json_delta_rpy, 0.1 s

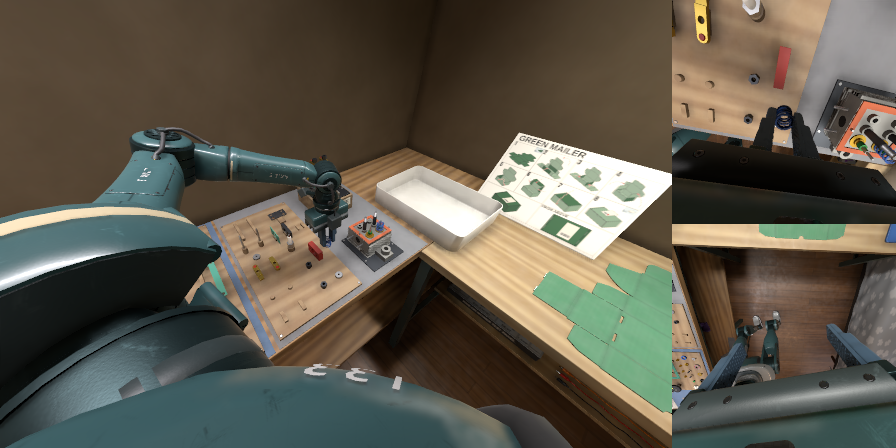R 367 -310 493, 0 0 -100, 0 -100 0, 110. L 442 354 103, -1 1 -100, 96 -26 -1, 22. Base. Head 38 42. Camera 95 52 580, 58 46 -67, 62 -79 0

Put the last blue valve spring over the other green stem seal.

{"left": {"position": {"x": 18.2, "y": -9.6, "z": 9.3}, "grip": 0.16}}
